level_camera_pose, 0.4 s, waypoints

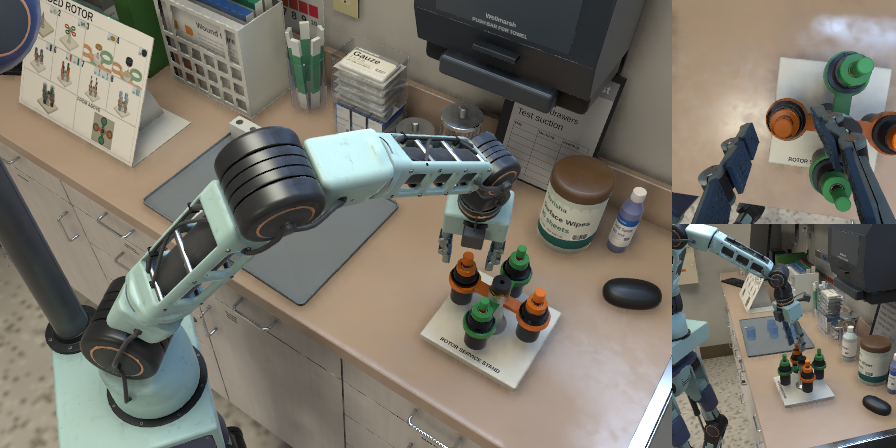R 199 906 721, 6 97 23, 97 0 -26, 60. Base. Camera 1077, -2 75 66, 100 3 0
R550726430506597523597500474060 B500500500

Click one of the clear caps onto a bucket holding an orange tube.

R550725430506597523597500474063
